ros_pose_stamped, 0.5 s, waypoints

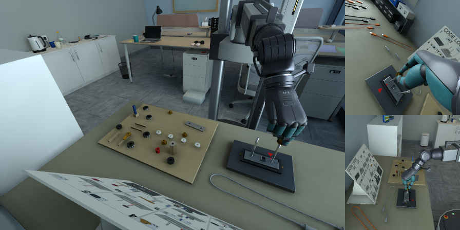R 668 194 128, -4 8 -100, 91 41 0, 0, tips 15 39 122, 16 62 122, 7 32 72, -8 29 65, -17 31 58. Base. Camera 1068 87 443, -70 -40 -59, -46 89 -6
pose: {position: {x: 0.6679, y: 0.1944, z: 0.1281}, orientation: {x: -0.543, y: -0.839, z: -0.022, w: 0.038}}
gripper: {position: 0.0000}
thumb: {thumb_x: 0.0153, thumb_y: 0.0394, thumb_z: 0.1218}
index: {index_x: 0.0163, index_y: 0.0618, index_z: 0.1222}
middle: {middle_x: 0.0068, middle_y: 0.0323, middle_z: 0.0716}
ring: {ring_x: -0.0082, ring_y: 0.0290, ring_z: 0.0654}
little: {little_x: -0.0168, little_y: 0.0311, little_z: 0.0575}
base: {forward: 0.0000, left: 0.0000, turn_left: 0.000}

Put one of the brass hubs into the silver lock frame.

pose: {position: {x: 0.6684, y: 0.1943, z: 0.1210}, orientation: {x: -0.543, y: -0.839, z: -0.022, w: 0.038}}
thumb: {thumb_x: 0.0165, thumb_y: 0.0479, thumb_z: 0.1186}
index: {index_x: 0.0169, index_y: 0.0555, index_z: 0.1203}
middle: {middle_x: 0.0067, middle_y: 0.0323, middle_z: 0.0714}
ring: {ring_x: -0.0087, ring_y: 0.0293, ring_z: 0.0640}
little: {little_x: -0.0159, little_y: 0.0312, little_z: 0.0582}
